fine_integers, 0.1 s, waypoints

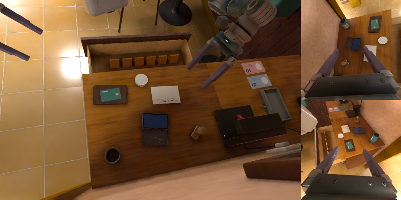R 354 -116 1192, -4 80 -59, 100 1 -5, 80. L 302 379 1184, 53 -37 -76, -80 -51 -31, 80. Camera 630 211 1667, -39 7 -92, -21 96 17
35357,-11591,119193,-16538,-16362,-7841,8000,30210,37914,118410,24770,-15320,10708,8000

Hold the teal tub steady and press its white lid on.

35356,-11602,115739,-16539,-16360,-7840,8000,30219,37918,115023,24771,-15317,10705,8000
